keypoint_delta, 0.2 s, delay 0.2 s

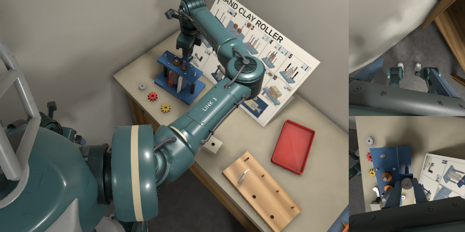R 71 821 657, 1 100 0, 43 0 90, 27. L -349 959 378, 2 98 17, 99 1 -13, 110. Base. Camera 981, 3 89 45, 100 -3 0

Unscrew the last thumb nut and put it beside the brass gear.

R500500500540500508462500497 L500500500 B500500500
